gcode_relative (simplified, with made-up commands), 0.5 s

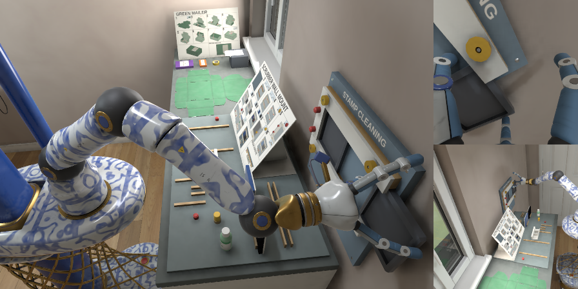R 791 -283 393, 100 1 8, -3 -86 51, 142, tips 0 -91 141, 79 45 141, -83 48 138. Base. Camera 460 -555 801, 3 74 -67, 100 -8 -4

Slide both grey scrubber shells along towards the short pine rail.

G91 G1 X-4.4 Y9.8 Z1.9 A0.1 B4.4 C4.9 S142.1
